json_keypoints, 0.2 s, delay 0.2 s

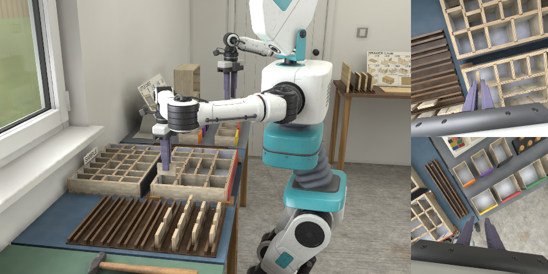R 400 -379 239, 0 0 -100, -45 -89 0, 30. L 454 208 101, 0 0 -100, 10 -99 0, 9. Base. Camera -151 1438 666, 33 -89 -32, -94 -35 0
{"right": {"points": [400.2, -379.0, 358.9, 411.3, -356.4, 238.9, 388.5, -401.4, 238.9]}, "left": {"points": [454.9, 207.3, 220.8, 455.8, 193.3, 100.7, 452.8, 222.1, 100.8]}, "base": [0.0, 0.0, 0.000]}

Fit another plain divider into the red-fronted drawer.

{"right": {"points": [400.2, -379.0, 358.9, 411.2, -356.3, 238.9, 388.4, -401.3, 238.9]}, "left": {"points": [459.4, 199.5, 212.0, 461.4, 190.0, 92.0, 457.5, 209.6, 92.0]}}
